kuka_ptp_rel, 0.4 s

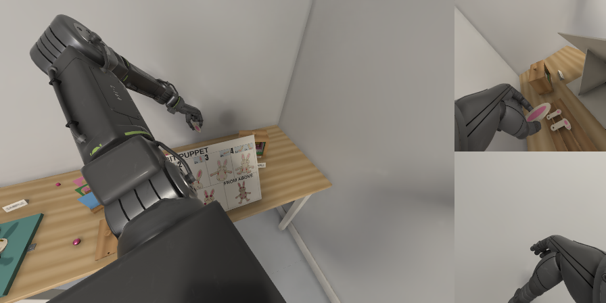R joints 52 73 -23 129 41 -62 129, 541 -276 548, 75 63 -21, 65 -76 5, 81, tips 13 -10 103, 18 89 104, 3 90 105, -11 90 102, -24 88 86. L joints 14 119 -68 86 7 40 95, 304 624 231, -1 -13 -99, -100 9 0, 9, tips 13 -26 104, 13 -56 105, 5 -38 53, -9 -36 47, -18 -35 42. Torso joints 758. Base. Head 56 46. Camera 101 70 669, 38 57 -72, 83 -56 0

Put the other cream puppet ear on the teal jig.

R: PTP_REL {A1 0.34, A2 -1.02, A3 -0.64, A4 -0.95, A5 -0.39, A6 -0.02, A7 -0.70}
L: PTP_REL {A1 -1.03, A2 -0.44, A3 1.18, A4 -0.44, A5 -0.45, A6 -0.17, A7 0.77}
L: GRIP(0.0)
L: SET_thumb({thumb_x 1.2, thumb_y 0.1, thumb_z 0.1})
SET_base({forward -73.2, left -22.8, turn_left 11.50})
